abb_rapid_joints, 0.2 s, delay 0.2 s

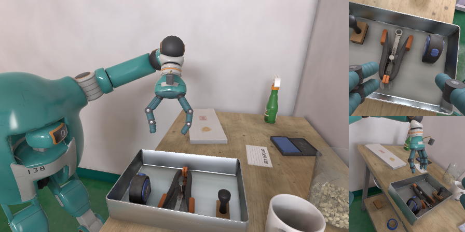R joints 67 60 27 141 109 -80 92, 324 -122 325, 37 88 -29, 90 -26 35, 126, tips 0 -75 146, 12 74 147, -12 74 147. L joints 113 84 -70 104 -64 69 -100, 529 176 173, 24 -46 -85, -86 -52 4, 68, tips 0 43 146, 12 -42 147, -12 -42 147. Torso joints 418. Camera 812 -192 400, -54 75 -38, 82 57 -3
T_ROB_R: MoveAbsJ [67.4,60.3,26.8,141.0,108.9,-79.9,92.2], vmax, fine, tool0;
T_ROB_R: g_MoveTo 126.1;
T_ROB_R: Set_thumb [0.0,-74.9,145.6];
T_ROB_R: Set_index [11.5,73.6,146.7];
T_ROB_R: Set_middle [-11.5,73.6,146.7];
T_ROB_L: MoveAbsJ [113.4,83.7,-69.8,104.3,-64.3,69.0,-100.4], vmax, fine, tool0;
T_ROB_L: g_MoveTo 68.0;
T_ROB_L: Set_thumb [0.0,43.3,145.8];
T_ROB_L: Set_index [11.5,-41.8,146.9];
T_ROB_L: Set_middle [-11.5,-41.8,146.9];
Set_torso [417.6];

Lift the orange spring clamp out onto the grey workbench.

T_ROB_L: MoveAbsJ [108.7,70.4,-72.1,92.4,-69.5,68.1,-112.1], vmax, fine, tool0;
T_ROB_L: g_MoveTo 68.3;
T_ROB_L: Set_thumb [0.0,43.1,145.9];
T_ROB_L: Set_index [11.5,-42.2,146.9];
T_ROB_L: Set_middle [-11.5,-42.2,146.9];
